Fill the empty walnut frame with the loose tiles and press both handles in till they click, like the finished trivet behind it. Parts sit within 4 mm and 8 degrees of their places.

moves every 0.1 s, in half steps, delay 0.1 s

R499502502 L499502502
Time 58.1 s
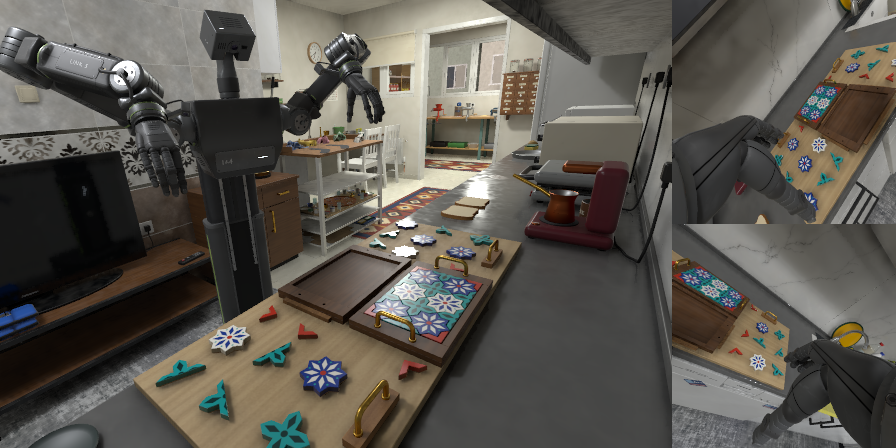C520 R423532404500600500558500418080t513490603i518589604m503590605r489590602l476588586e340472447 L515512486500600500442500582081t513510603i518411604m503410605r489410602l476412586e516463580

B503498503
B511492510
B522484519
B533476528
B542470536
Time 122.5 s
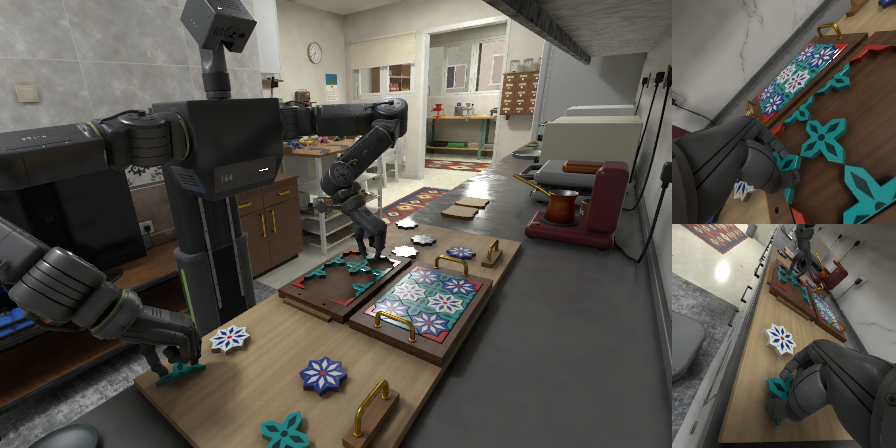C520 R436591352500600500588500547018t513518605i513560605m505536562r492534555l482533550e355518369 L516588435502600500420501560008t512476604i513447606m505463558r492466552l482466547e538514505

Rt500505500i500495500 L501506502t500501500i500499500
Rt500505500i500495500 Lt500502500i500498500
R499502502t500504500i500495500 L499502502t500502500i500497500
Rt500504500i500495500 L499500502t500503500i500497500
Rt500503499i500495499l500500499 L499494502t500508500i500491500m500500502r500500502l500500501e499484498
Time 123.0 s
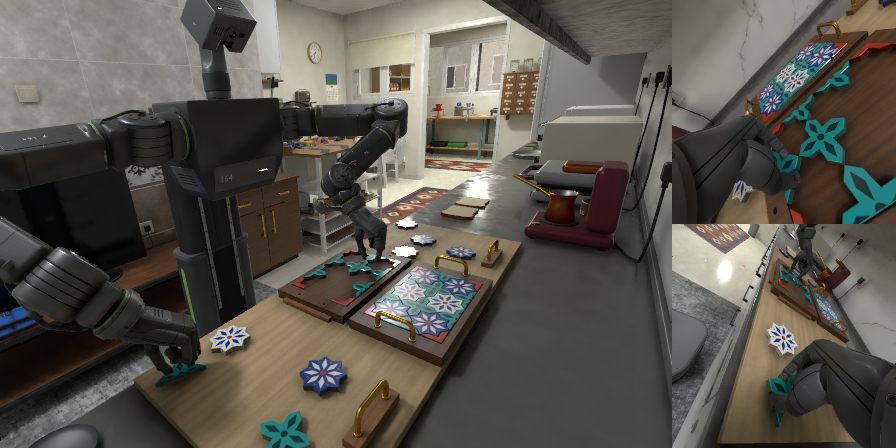C520 R436591352499600500588501547009t513524605i513554606m505536562r492534555l482533550e356518368 L516589435502600500420501560011t512478604i513445606m505463558r492466552l482466547e538515505

Rt500503499m500500498r500500498l500500498 L501484504t500513500i500487500m500501503l500501502e500468500
Rm500500497 L506468515t501516500i500484500e499448511
R501500502t501504499r500500498l500500498 L512458528t501514500i500486500m500500503r500500502l500501502e500446533
R499494502t500504499m500500498r500500498 L523464550t500509500e502458564
R501484504 L534480567500502500500e504474592
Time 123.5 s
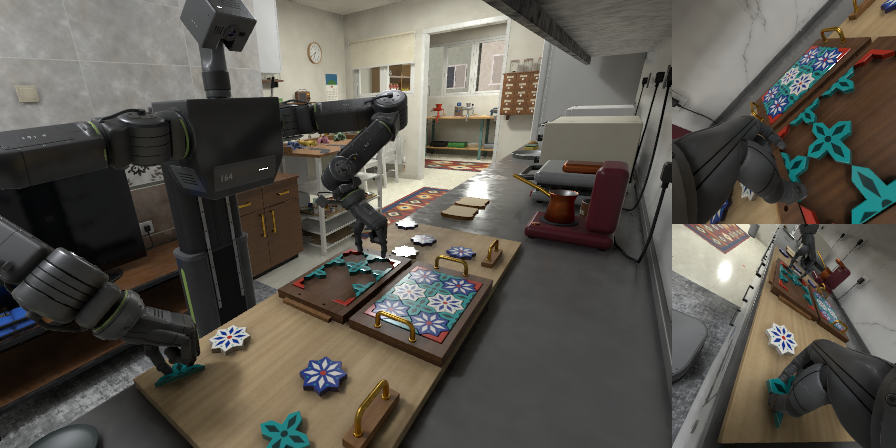C520 R436591352499600500588501547008t513524605i513553606m505537560r492534553l482533548e356518368 L517584436502600500420502560037t513495605i513427606m505464561r492466554l482467549e538509506

R514470515499508498500 L545490585e499496620
R530462529500518500500 L550494596
R553468552498534501500 L552494602500502500500
R572476570498548501500 L550498603e463528657
R593480587500560500500 L551500600e450538654
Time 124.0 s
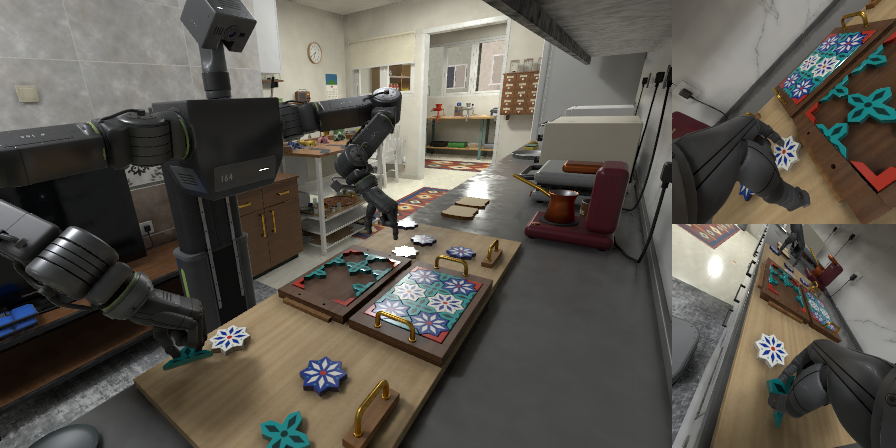C520 R440586356499600500592501539008t513524605i513553606m505537559r492534552l482533547e355517369 L527580454502600500421502561043t512499605i513423606m505463562r492466555l482467550e537507532

R605480598499566498500 L551504600500502500500e436546649
R613482605499570498500 L554508602
R614488604499572496500 L552512602
R616494604499574496500 L552514602498500501500
R615498600498574494500 L551516598
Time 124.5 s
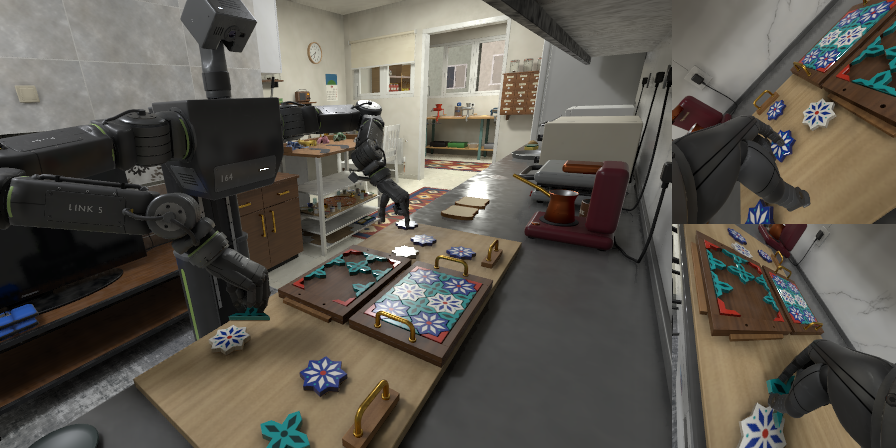C520 R462582377497600499600503493008t513524605i513553606m505537559r492534552l482533547e369521362 L538581475502600500422501563043t512499605i513423606m505463562r492466555l482467550e523516563

R608504596498570494500e696550483 L547520593498502501500
R596510588499564496500e699522501 L543520586
R575516571499550498500e677476511 L532522568
R553516550499536498500e641444516 L523520550
R528512526499522498500e586446512 L511514526
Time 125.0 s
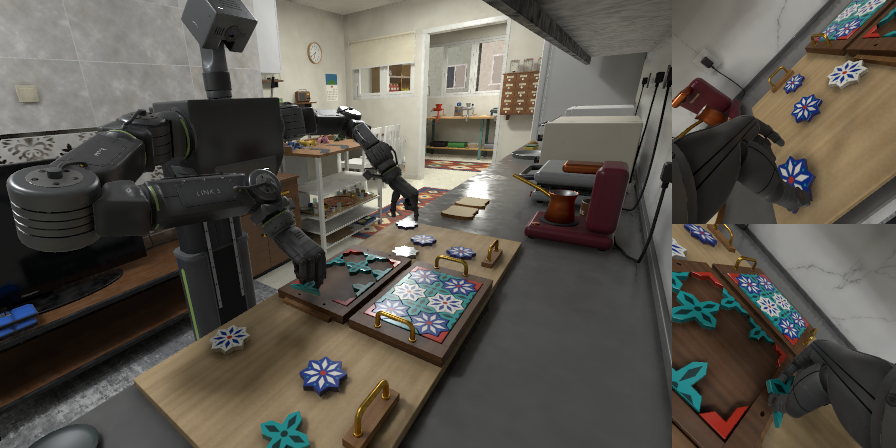C520 R485583397499600500584501446008t513524605i513553606m505537559r492534552l482533547e409529358 L548584495501600498423502563043t512499605i513423606m505463562r492466555l482467550e507519579

L503506512
L498502501
R497502497500500500500
R498502499
hold
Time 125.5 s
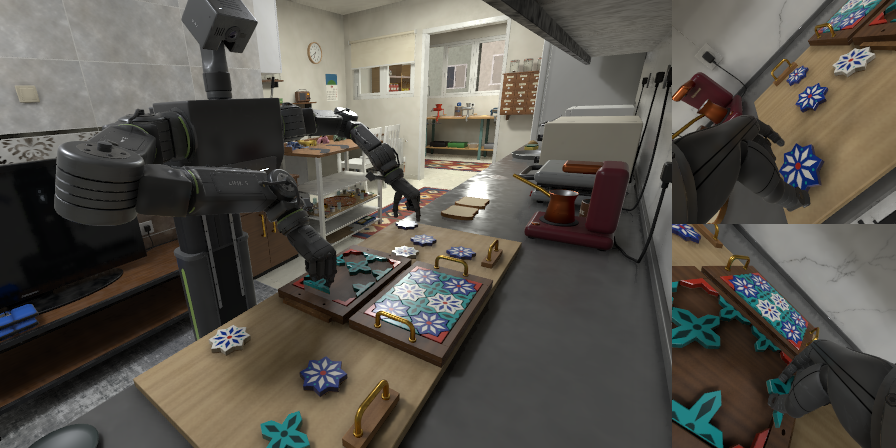C520 R489584400500600500579500439008t513524605i513553606m505537559r492534552l482533547e420523360 L550586498501600498423502563043t512499605i513423606m505463562r492466555l482467550e505520580

hold
R496502499 L495500497
R495502497 L495500495
hold
hold
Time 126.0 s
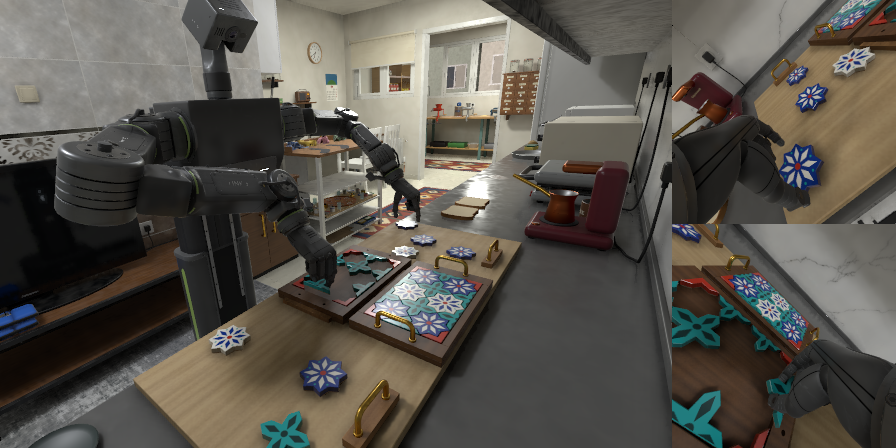C520 R489584400500600499579500439008t513524605i513553606m505537559r492534552l482533547e420523360 L550586498501600498423502563043t512499605i513423606m505463562r492466555l482467550e505520580

hold
hold
R498506499498500501500 L496508501
R499512498496500501500e514490505 L496514501
R501516498e519488508 L496520501
R500518500496500501500e518486506 L498522499
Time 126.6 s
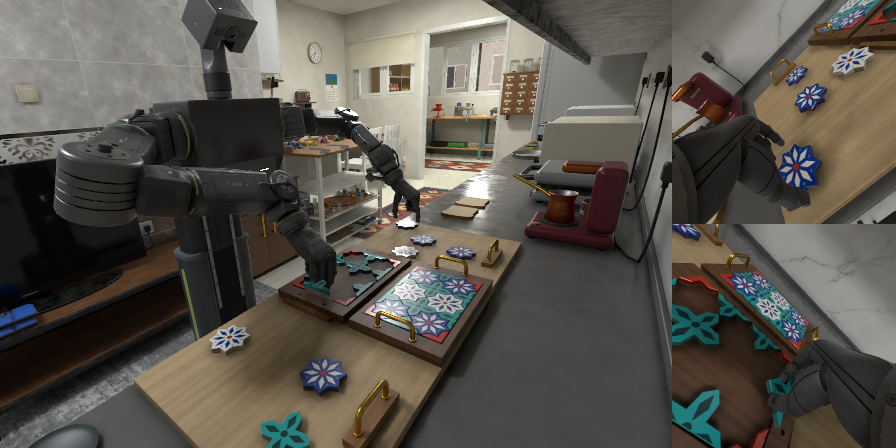C520 R489585399499600499579500439008t513524605i513553606m505537559r492534552l482533547e420523360 L550587498501600498423502563043t512499605i513423606m505463562r492466555l482467550e505520580

R500516500e513484503 L498522499
R496514501e511486503 L498518499
Re506484500
hold
R498502499
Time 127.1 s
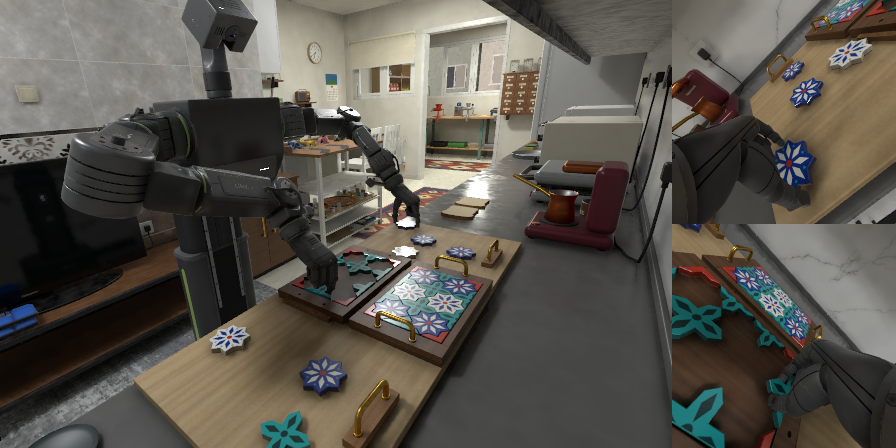C520 R489588399499600497579499439008t513524605i513553606m505537559r492534552l482533547e423520361 L550591498501600498423502563043t512499605i513423606m505463562r492466555l482467550e507520579

hold
hold
R498504499502502499500t500503499i500497499m500500499r500500499l500500499 L498504501502500499500t500498500i500501500
Rt500501500i500499500l500500499e502492501 L498506501t500496500i500503500
R498504499t500499500i500501500m500500501r500500501l500500501 Lt500496500
Rt500499500i500501500m500500501r500500501l500500501 Lt500496500i500503500
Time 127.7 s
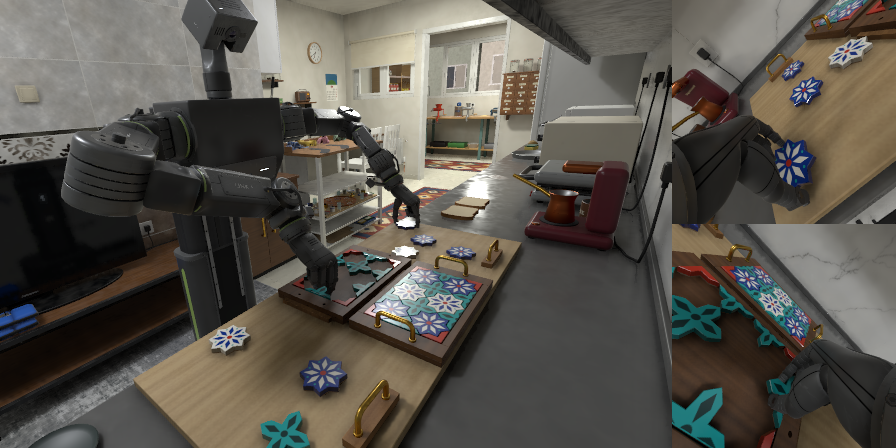C520 R489588399499600498579500438009t512523605i513553606m505537558r492534551l482533547e423520361 L550591498501600499423501563041t512498605i513424606m505463562r492466555l482467550e507520579

R498502501t500498500i500502500 L496502499t500496500i500503500
R498500501t500497500i500503500
R498494501t500495500i500507500 Lt500497500i500503500
R497484497499498498500t500490500i500511500m500500502r500500502l500500501 Lt501500500i500499500
R496468485499494498500i500510500 Lt500497500i500503500m500500499r500500499l501500499
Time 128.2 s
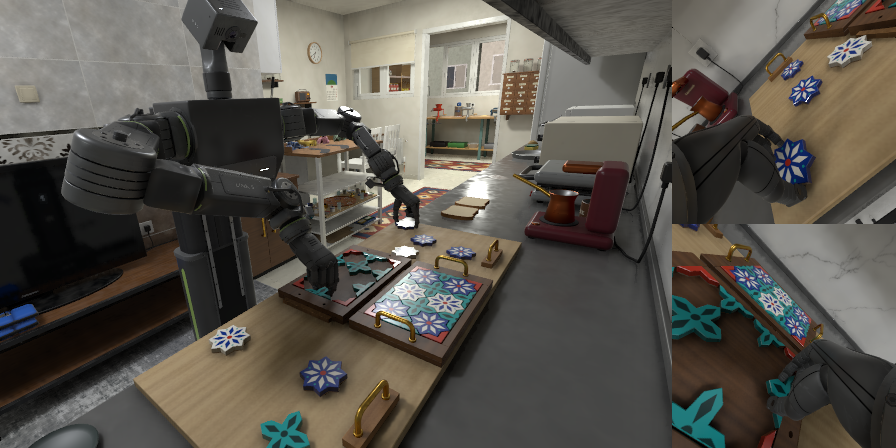C520 R489588399499600498579500438014t512520605i513557606m505537559r492534552l482533548e424519361 L550591498501600499423501563035t512493605i513427606m505463562r492466555l482467550e507520578

R494458469500488500500l501500501e457456485 L498500499m500500497r500500498l501499498
R490462445502478499500m500500502r500500501l501500501 L498492499
R487476421502470499500r500500501 L495484497499502498500t500496500i500504500m500500497r500500498
R484488401502462499500l500500501 L485472483499510498500l500500499
R483492389500458500500 L472464464499518498500
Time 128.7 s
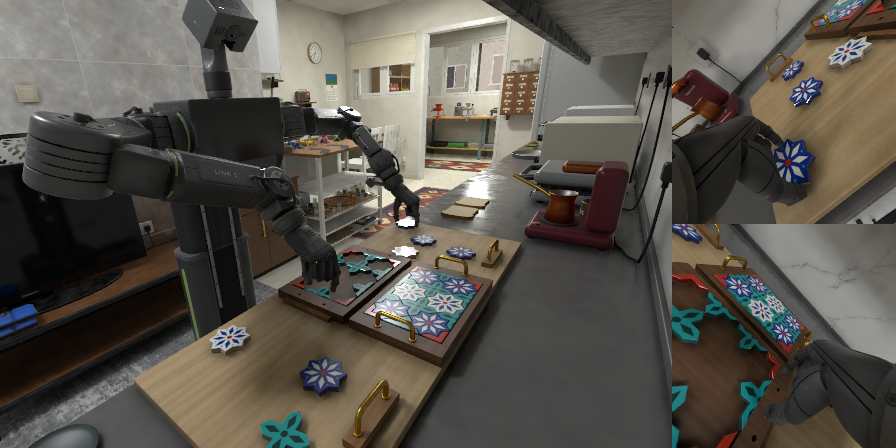C520 R488581391499600498585500447028t512511605i513567606m505537562r492534555l482533549e413513358 L550590498501600499423501564035t512493605i513428606m505463559r492466553l482466548e507519579

R483494382500456500500e408476495 L452468436500534500500m500500499r500500499l500500499
R483496380502456499500e426474501 L438474413500546500500
R485500380502454499500e443478503 L422480392500560500500
R484502378501454498500e459498503 L412482378500566500500
R484506378499454498500e475514500 L406484372501570502500
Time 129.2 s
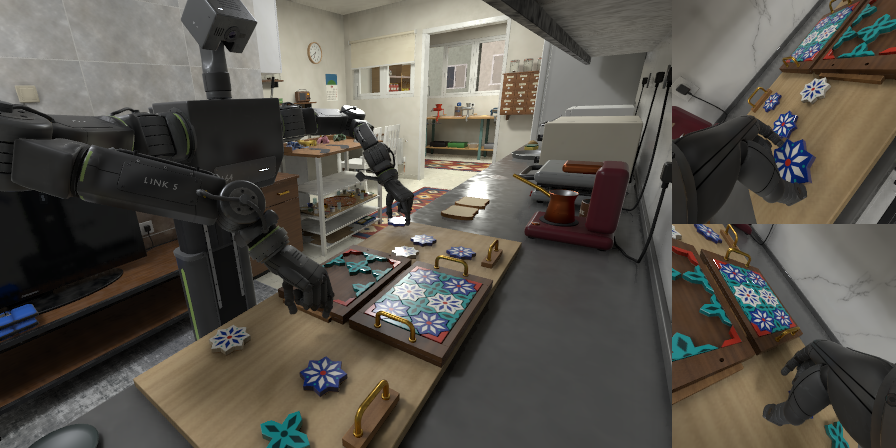C520 R485580366499600500597501478028t512511605i513567606m505537562r492534555l482533550e394509356 L540584484502600499442502581034t512493605i513428606m505463558r492466552l482466547e513519574

R482510378499454498500e489528499 L403490368501572502500
R483512380500454500500 L403494368501572502500
R484516384500454500500 L404502370500572500500
R486518392499456498500 L408506378498568501500
R487520404499460498500 L417512390498562501500
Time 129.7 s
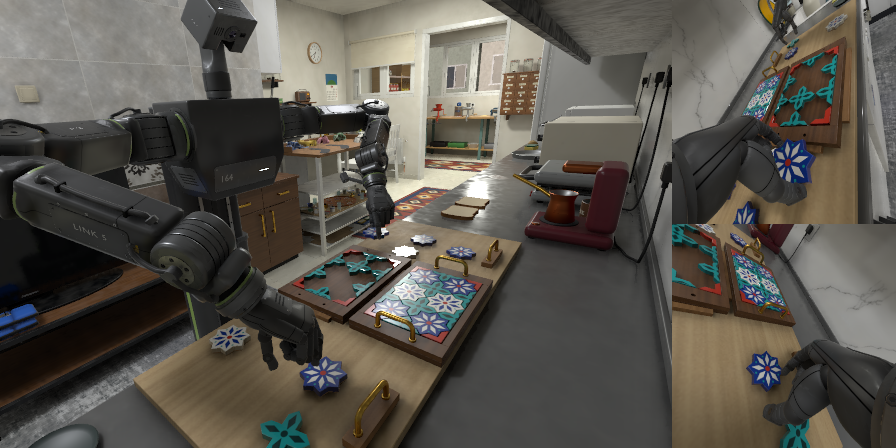C520 R481582339499600500599501511028t512511605i513567606m505537562r492534555l482533550e392515356 L520581456501600500491500600034t512493605i513428606m505463558r492466551l482466547e532514549

R488520424499468498500 L433516412499548502500
R492518446499476498500 L450518437499534502500
R494512470 L472512466498520501500
L486508487
R498502501 L496502499
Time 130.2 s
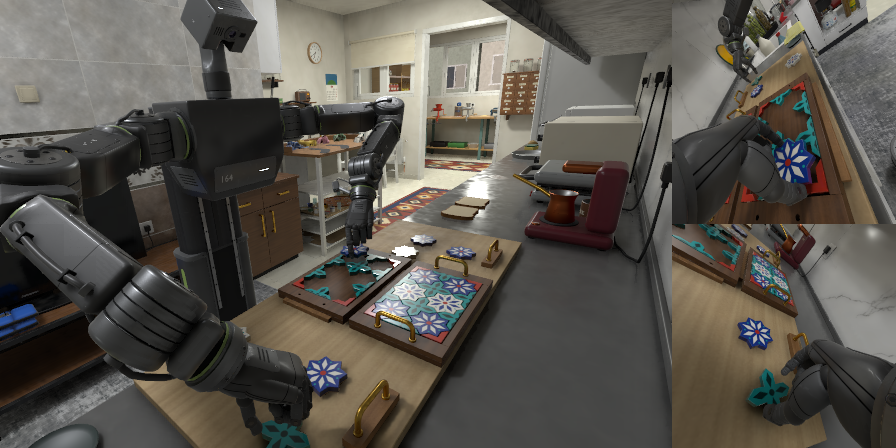C520 R479586323500600501594499534028t512511605i513567606m505537562r492534555l482533550e402523357 L506584437500600500526500597034t512493605i513428606m505463558r492466551l482466547e538513524

hold
hold
hold
hold
R501500504 L501502504
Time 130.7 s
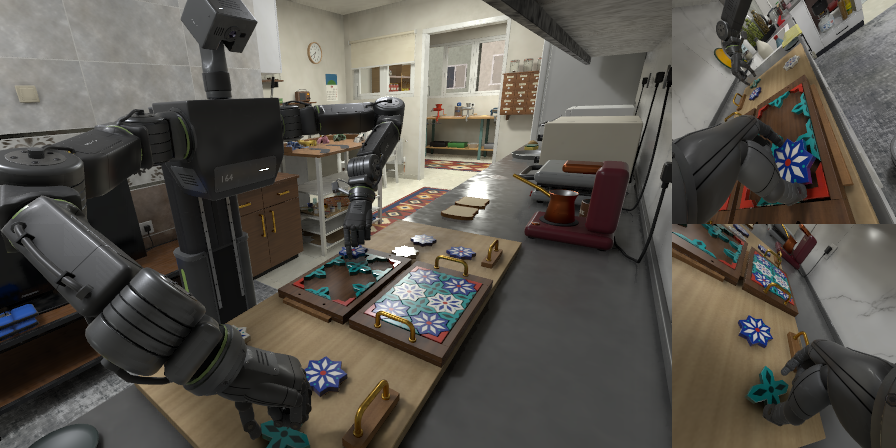C520 R479586323500600500594500534028t512511605i513567606m505537562r492534555l482533550e403523357 L506584437500600499527501596034t512493605i513428606m505463558r492466551l482466547e539513524

hold
hold
hold
hold
R499508504 L499504502501500504500
R499514504498498501500 L501506504502498506500
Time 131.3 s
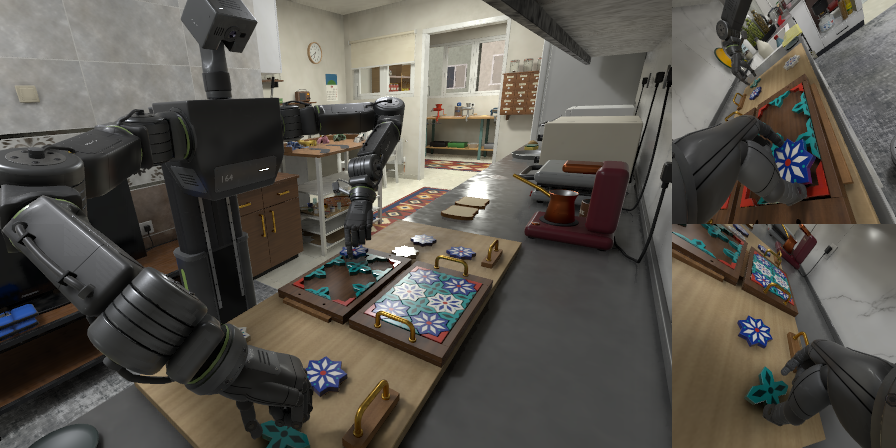C520 R480586323500600500594500534028t512511605i513567606m505537562r492534555l482533550e403523357 L506584437500600499527501596034t512493605i513428606m505463558r492466551l482466547e539513524

R499520504 L501508504
R501520502 L501508504
R501520502500500500500 L499508502
R499516502
R499510502
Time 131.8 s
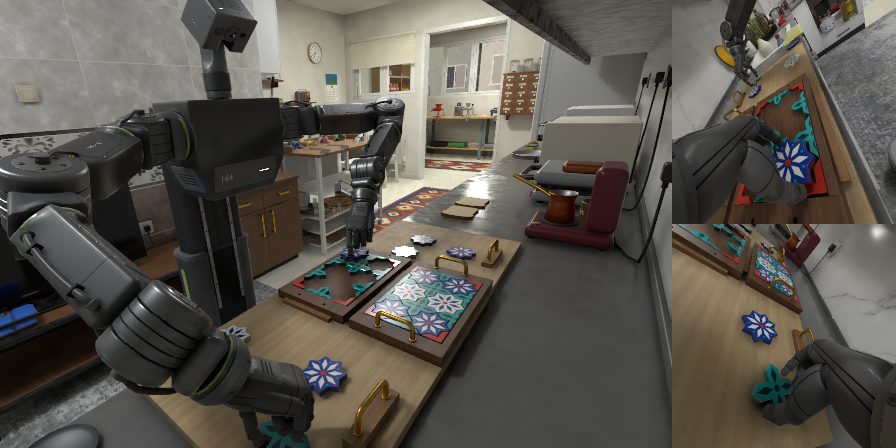C520 R480590323500600500594500535028t512511605i513567606m505537562r492534555l482533550e404525357 L507585437497600500526501597034t512493605i513428606m505463558r492466551l482466547e539514524

hold
hold
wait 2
R501502502t500503500i500497500 L499504502501502502500t501497500i500503500
R501504502t500505500i500494500 L498506501t500499500i500501500
Rt500505500 L498506501t500501500i500499500
